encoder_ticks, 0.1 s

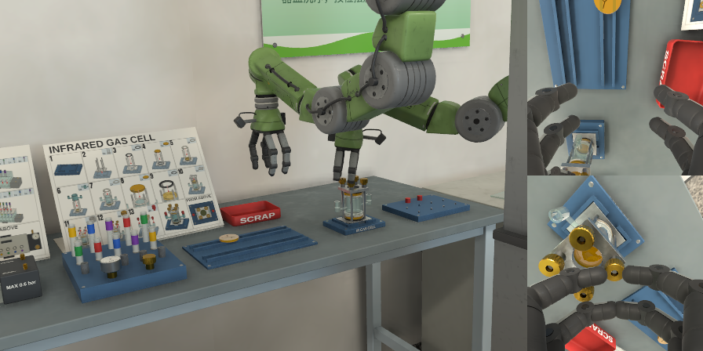R joints -32 4 34 74 134 133 23, 476 63 128, 8 10 -99, -77 63 0, 12, tips 18 -14 131, 18 14 131, -18 6 130, -18 -6 130. L joints 4 8 48 57 119 148 -65, 561 232 180, 0 0 -100, 100 -1 0, 74, tips 19 45 146, 18 -45 147, -18 -45 146, -18 45 146. Torso joints 837. Base. Camera -702 881 467, 87 -44 -21, -46 -89 -5
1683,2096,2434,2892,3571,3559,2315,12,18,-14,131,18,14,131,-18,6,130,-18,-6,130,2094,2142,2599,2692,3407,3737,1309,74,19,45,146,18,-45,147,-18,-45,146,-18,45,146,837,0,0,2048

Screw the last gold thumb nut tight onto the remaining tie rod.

1674,2110,2393,2927,3528,3556,2630,0,18,-2,123,18,-6,119,-18,-9,120,-18,9,120,2094,2144,2598,2691,3407,3737,1310,74,19,45,146,18,-45,147,-18,-45,146,-18,46,146,837,0,0,2048
